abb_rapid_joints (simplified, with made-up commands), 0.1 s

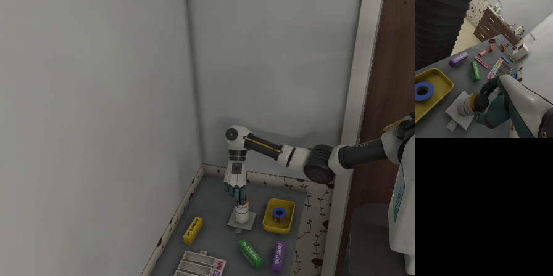R joints 42 18 58 51 -110 -98, 511 -293 925, 0 0 -100, -15 99 0, 43, tips 15 18 124, 24 75 125, 6 76 125, -10 40 66, -21 39 60. Torso joints 453. Base. Camera 232 737 1932, 29 -77 -57, -95 -31 -7
MoveAbsJ [41.7,18.1,58.3,50.9,-109.5,-98.3], v10, fine, tool0;
g_MoveTo 42.8;
Set_thumb [14.9,17.7,124.0];
Set_index [23.5,75.4,125.4];
Set_middle [5.9,75.5,125.2];
Set_ring [-9.9,40.2,65.8];
Set_little [-21.1,39.2,59.7];
Set_torso [452.7];
Set_base [0.0,0.0,0.0];

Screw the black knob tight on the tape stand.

MoveAbsJ [42.5,17.8,57.1,50.2,-110.5,-99.9], v50, fine, tool0;
g_MoveTo 42.6;
Set_thumb [15.0,17.9,124.0];
Set_index [23.5,75.9,125.7];
Set_middle [6.0,75.9,125.2];
Set_ring [-9.9,40.2,65.9];
Set_little [-20.8,39.3,59.7];
